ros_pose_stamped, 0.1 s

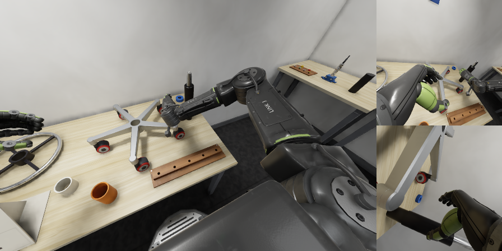R 628 -211 183, 48 -76 -43, 84 54 -1, 88, tips 15 -5 124, 21 98 126, 4 99 125, -13 99 122, -28 99 105. L 422 228 400, -2 -82 -57, -100 2 1, 58, tips 15 -10 124, 21 -84 126, 4 -84 125, -12 -84 122, -28 -85 109. Base. Head -25 48. Camera 94 -32 631, 61 -28 -74, -42 -91 0
right_pose: {position: {x: 0.6282, y: -0.2106, z: 0.1829}, orientation: {x: 0.401, y: 0.743, z: -0.262, w: 0.467}}
right_gripper: {position: 0.0883}
right_thumb: {thumb_x: 0.0152, thumb_y: -0.0049, thumb_z: 0.1241}
right_index: {index_x: 0.0209, index_y: 0.0983, index_z: 0.1255}
right_middle: {middle_x: 0.0043, middle_y: 0.0985, middle_z: 0.1250}
right_ring: {ring_x: -0.0126, ring_y: 0.0987, ring_z: 0.1218}
right_little: {little_x: -0.0277, little_y: 0.0985, little_z: 0.1048}
left_pose: {position: {x: 0.4216, y: 0.2284, z: 0.3995}, orientation: {x: 0.621, y: -0.632, z: 0.322, w: 0.333}}
left_gripper: {position: 0.0583}
left_thumb: {thumb_x: 0.0151, thumb_y: -0.0103, thumb_z: 0.1239}
left_index: {index_x: 0.0211, index_y: -0.0836, index_z: 0.1257}
left_middle: {middle_x: 0.0039, middle_y: -0.0837, middle_z: 0.1250}
left_ring: {ring_x: -0.0123, ring_y: -0.0843, ring_z: 0.1217}
left_little: {little_x: -0.0279, little_y: -0.0854, little_z: 0.1092}
base: {forward: 0.0000, left: 0.0000, turn_left: 0.000}
head: {pan: -0.436, tilt: 0.837}

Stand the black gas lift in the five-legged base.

right_pose: {position: {x: 0.6409, y: -0.2330, z: 0.1805}, orientation: {x: 0.355, y: 0.726, z: -0.297, w: 0.509}}
right_gripper: {position: 0.0881}
right_thumb: {thumb_x: 0.0154, thumb_y: -0.0046, thumb_z: 0.1239}
right_index: {index_x: 0.0209, index_y: 0.0985, index_z: 0.1255}
right_middle: {middle_x: 0.0044, middle_y: 0.0987, middle_z: 0.1250}
right_ring: {ring_x: -0.0126, ring_y: 0.0989, ring_z: 0.1217}
left_pose: {position: {x: 0.4212, y: 0.2281, z: 0.3993}, orientation: {x: 0.621, y: -0.632, z: 0.322, w: 0.333}}
left_gripper: {position: 0.0581}
left_thumb: {thumb_x: 0.0152, thumb_y: -0.0104, thumb_z: 0.1239}
left_middle: {middle_x: 0.0042, middle_y: -0.0839, middle_z: 0.1250}
left_little: {little_x: -0.0280, little_y: -0.0854, little_z: 0.1092}
base: {forward: 0.0001, left: 0.0000, turn_left: 0.000}
head: {pan: -0.434, tilt: 0.837}
